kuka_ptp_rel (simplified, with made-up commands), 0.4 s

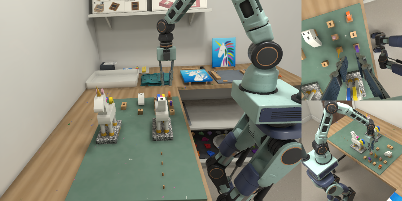R joints 14 22 -19 114 10 46 50, 403 -217 172, 0 0 -100, -100 -1 0, 25. Torso joints 378. Base. Camera 453 825 547, 3 -91 -42, -100 -2 -4

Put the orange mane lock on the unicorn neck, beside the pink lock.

PTP_REL {A1 10.51, A2 7.88, A3 0.24, A4 -6.37, A5 3.45, A6 -0.96, A7 -11.79}
